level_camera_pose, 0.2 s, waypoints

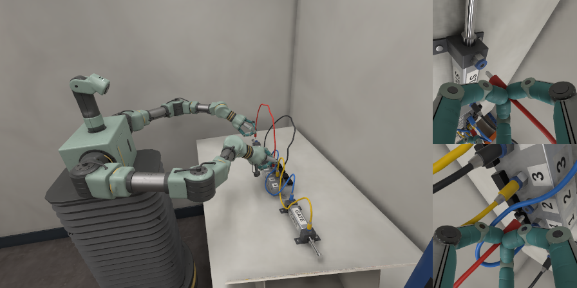R 207 606 859, 77 58 27, -53 34 78, 2, tips 0 -10 133, 4 3 128, -8 8 134. L 168 605 1161, 78 57 -26, 52 -34 79, 2, tips 0 11 134, 4 -3 129, -9 -7 134. Base. Camera 718, -5 49 87, 100 9 0
R552652465577558527447534578002t500500500i500500500m500500500 L542651540578557474552466579002t500500500i500500500m500500500 B500500500

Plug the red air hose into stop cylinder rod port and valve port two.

R552653465578556528447534578000t500508495i497498498m510491491 L542652540578557474552466578000t500491494i496503498m511509491
